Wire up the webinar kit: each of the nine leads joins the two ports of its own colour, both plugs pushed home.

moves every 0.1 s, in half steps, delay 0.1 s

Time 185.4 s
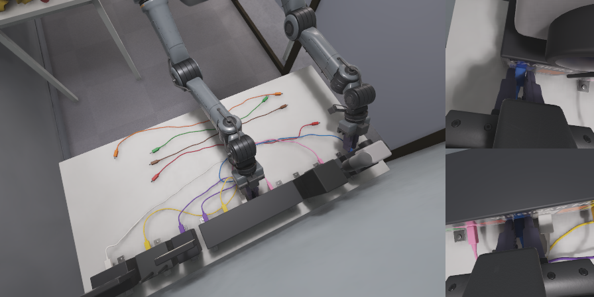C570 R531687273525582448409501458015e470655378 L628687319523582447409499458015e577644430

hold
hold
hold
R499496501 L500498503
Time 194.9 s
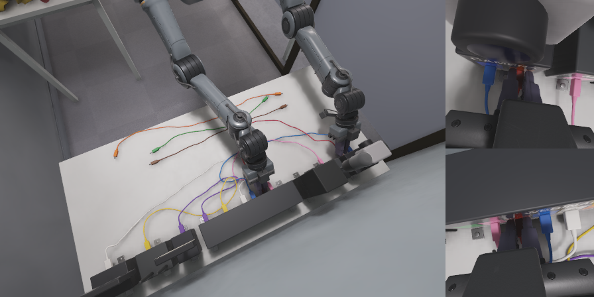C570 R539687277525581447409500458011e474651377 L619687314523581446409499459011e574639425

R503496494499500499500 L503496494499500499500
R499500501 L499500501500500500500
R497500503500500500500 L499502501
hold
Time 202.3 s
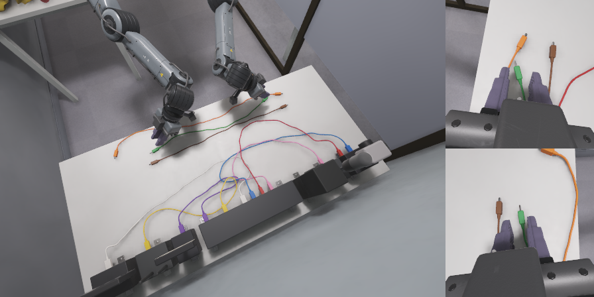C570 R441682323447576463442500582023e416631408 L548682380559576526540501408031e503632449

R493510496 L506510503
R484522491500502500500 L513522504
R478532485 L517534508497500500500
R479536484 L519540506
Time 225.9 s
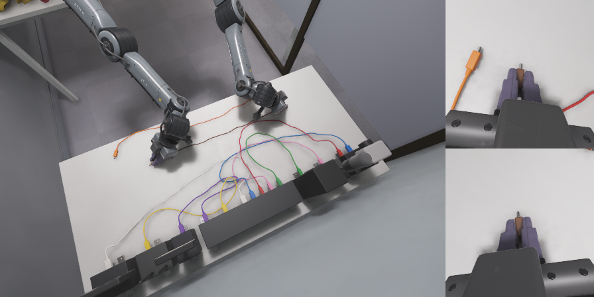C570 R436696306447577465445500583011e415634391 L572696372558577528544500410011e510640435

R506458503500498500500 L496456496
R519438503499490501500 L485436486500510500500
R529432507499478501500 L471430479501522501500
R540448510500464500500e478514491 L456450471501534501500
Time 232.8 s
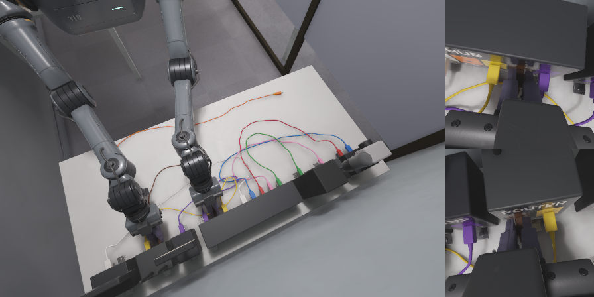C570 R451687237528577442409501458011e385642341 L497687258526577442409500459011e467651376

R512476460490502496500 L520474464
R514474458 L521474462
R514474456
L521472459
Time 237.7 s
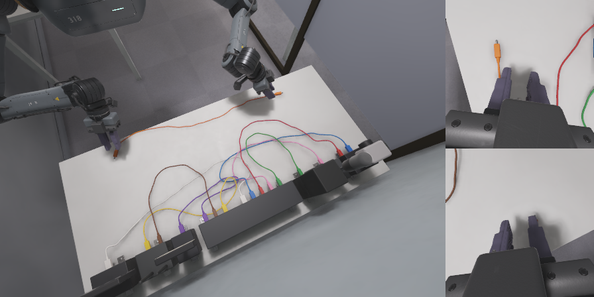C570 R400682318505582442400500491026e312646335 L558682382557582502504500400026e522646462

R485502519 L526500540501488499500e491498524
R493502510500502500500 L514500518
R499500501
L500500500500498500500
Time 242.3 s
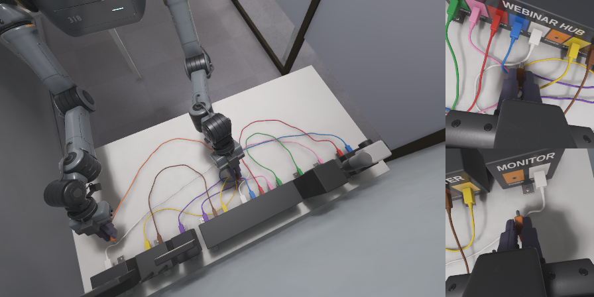C570 R416681235523583449409500459011e376654346 L513679282529582451413500450011e476663391

R521534457 L487544428499516501500
R516526471 L502542453500508500500
R513510477 L511526470
R508500486 L511512485
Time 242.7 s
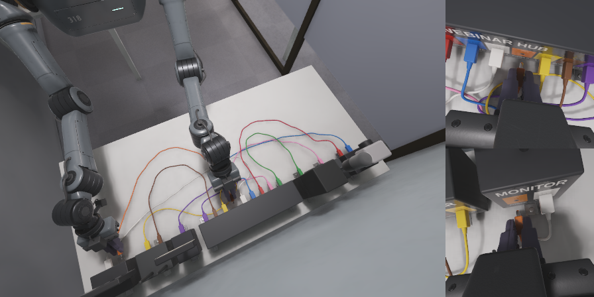C570 R419687229523583449409500458011e379649342 L512686271525582448410500457011e472658384

hold
hold
hold
hold
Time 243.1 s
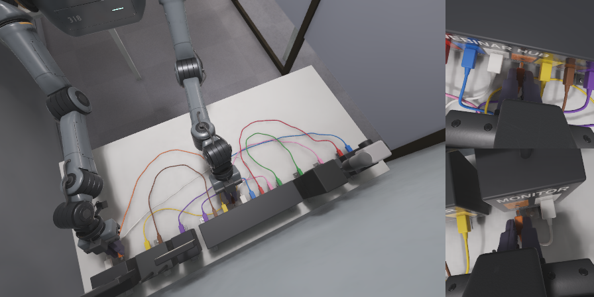C570 R420687228523583449409500458011e379647340 L512687270525582448410500457011e472657382

hold
R500498497 L503500500
R500498497 L503500500
hold
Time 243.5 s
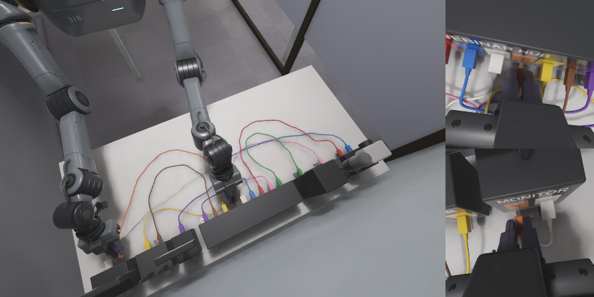C570 R420686227524583449409500458011e379646340 L513687269525582448410500457011e472657382

L501500499
hold
hold
R501502499 L499498499501502501500
R504504496 L498498496
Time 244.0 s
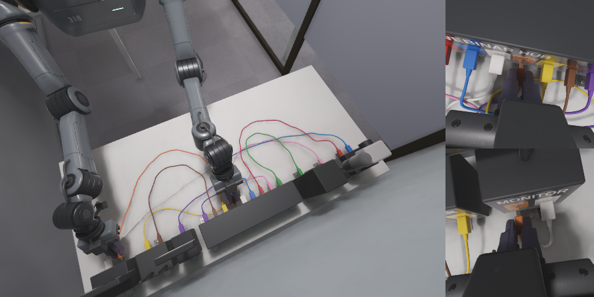C570 R420686227523583449409500458011e379646340 L513687269525582448410500457011e472657382

R504504493 L500498492
R504500490 L501500490
R505498488 L505496488497500500500
R506494484499500499500 L508494486496500499500
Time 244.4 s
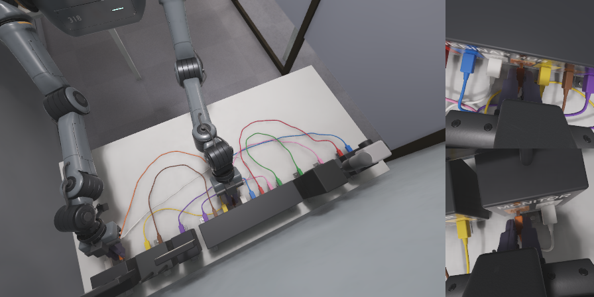C570 R421687225523583449409500458011e379643338 L513687268524582448409499458011e472655380

R509490478496500499500 L510490480
R513486474494500497500 L513486474494500497500
R514482470493500496500 L514482470
R514480470 L516480468493500496500
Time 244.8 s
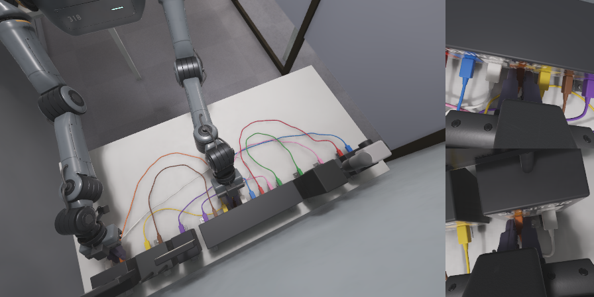C570 R422687224524583449409500459011e379639335 L514687266524582448409499458011e473652378

R515478465491498498500 L517478464
R517476461 L518476462
R518476460490500496500 L518474460490500496500
R518474460 L519474458
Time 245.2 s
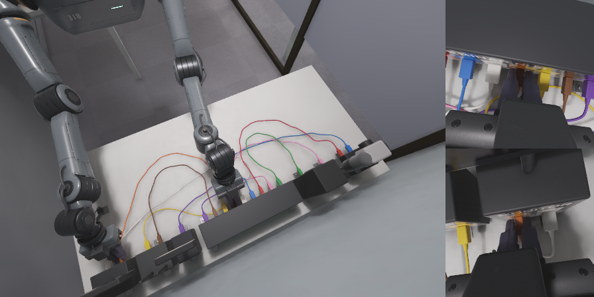C570 R422687223524583449409500458011e379637333 L514687266524582448409499458011e473650377

hold
hold
hold
hold
R513482474493500496500 L512482473493500496500
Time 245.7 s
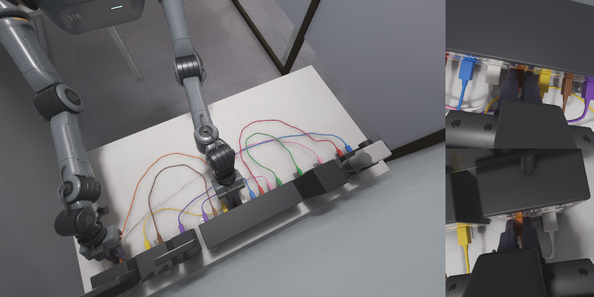C570 R422687223524583449409500458011e379637333 L514687266524582448409499458011e473650376

R508490486496500499500 L506490484494500497500
R504496496497500500500 L503496494497500500500
R501500501500500500500 L499500501
R502502504 L497502503500500500500
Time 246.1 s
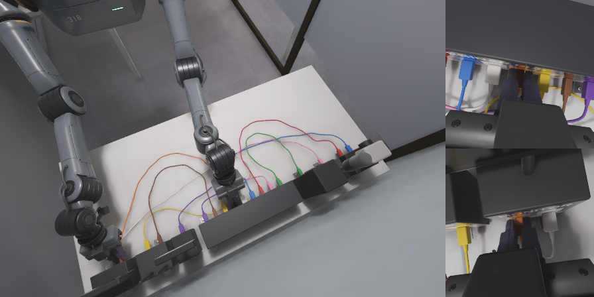C570 R422687223523583449409500458011e379641336 L514687266523582448409499458011e472653379

hold
hold
R502502504500498500510 L497502503500500500510
R502502504500498500508 L497502503500500500508
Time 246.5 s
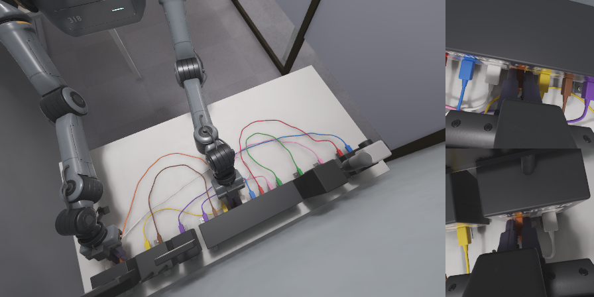C570 R422687223523583449409500458011e379642336 L514687266524582448410499457011e472653379

hold
hold
hold
hold
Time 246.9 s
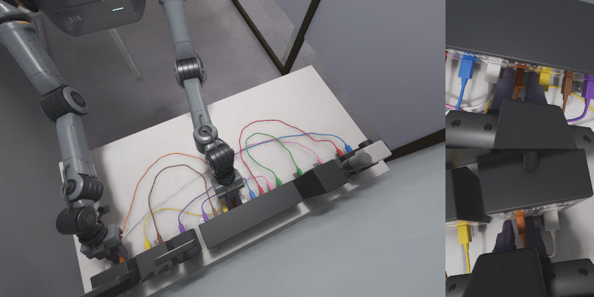C570 R422687224524583449409500458019e379642337 L514687266524582448410499457019e472654379

R499496501 L501496501
R495484509 L496484510
R491470519e506516517 L491472522
R482456535e503530527 L483456536
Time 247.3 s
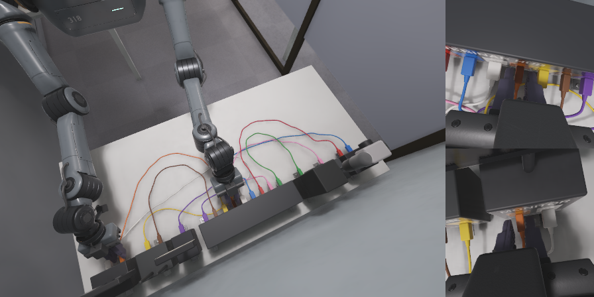C570 R421685225524583449409500458019e379643338 L513685268524582448410499457019e472654380

R475444551500500500521e487546532 L478444550500500500521
R466440567 L470440568
R464440575 L465440577
R468448574 L465446571
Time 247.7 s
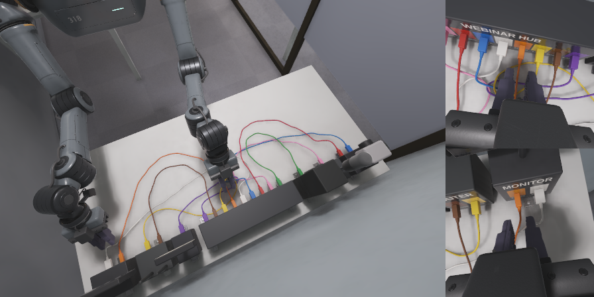C570 R414670240524582448409500458034e374656346 L507670282524582448410499457019e475663390

R473456562 L472454561
R479466543 L478466545
R487478529 L486478530
R492490514 L495490514
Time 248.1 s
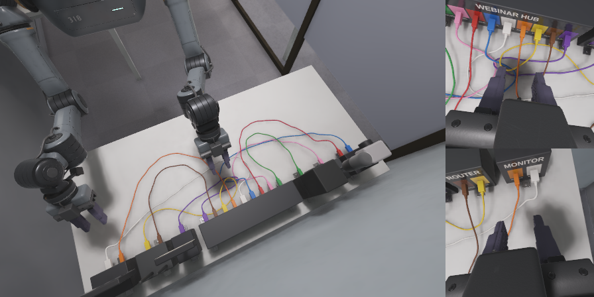C570 R410663250524582449409500458040e365661348 L502663293524582448410499457040e480666396

hold
hold
hold
hold
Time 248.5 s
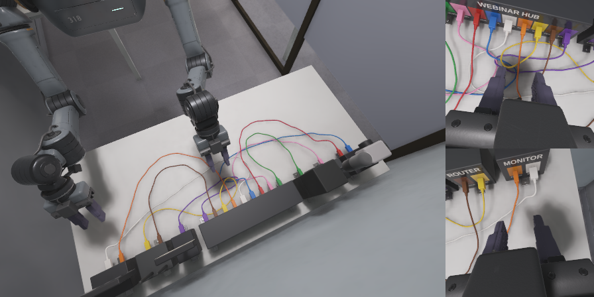C570 R409662251524583449409500458040e365661347 L501662293524582448410499457040e480665396

hold
hold
hold
hold
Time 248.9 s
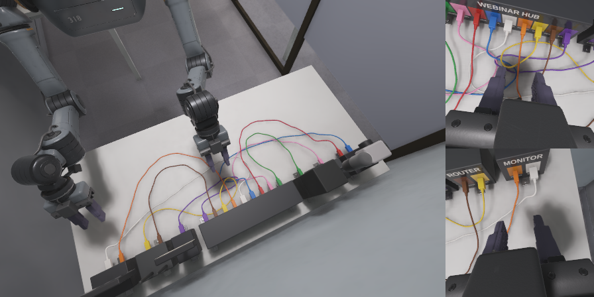C570 R409662251524583449409500458040e365661347 L501662293524582448410499457040e480665396

hold
hold
hold
hold
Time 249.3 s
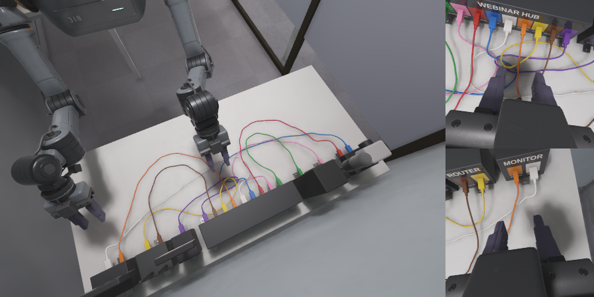C570 R409662251524583449409500458040e365661347 L501662293524582448410499457040e480665396

done
